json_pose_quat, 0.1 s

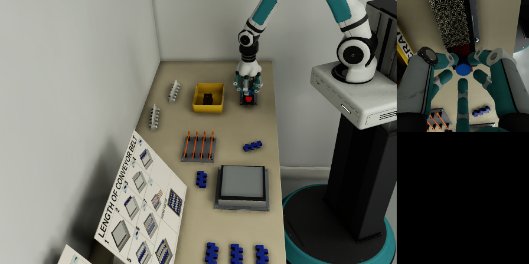R 336 -301 90, 0 0 -100, -1 100 0, 35, tips 0 -25 146, 24 -8 146, 15 21 146, -15 21 146, -25 -8 146. Base. Camera 942 1064 1056, -20 -75 -62, -95 31 -6
{"arm": {"position": [0.336, -0.301, 0.090], "rotation": [0.002, 0.007, -1.000, -0.001], "gripper": 0.035, "thumb": [0.000, -0.025, 0.146], "index": [0.024, -0.008, 0.146], "middle": [0.015, 0.021, 0.146], "ring": [-0.015, 0.021, 0.146], "little": [-0.025, -0.008, 0.146]}, "base": [0.000, 0.000, 0.000]}

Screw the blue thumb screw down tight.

{"arm": {"position": [0.336, -0.302, 0.085], "rotation": [0.000, 0.090, -0.996, 0.003], "index": [0.025, -0.008, 0.146], "middle": [0.016, 0.021, 0.146], "ring": [-0.015, 0.022, 0.146]}}
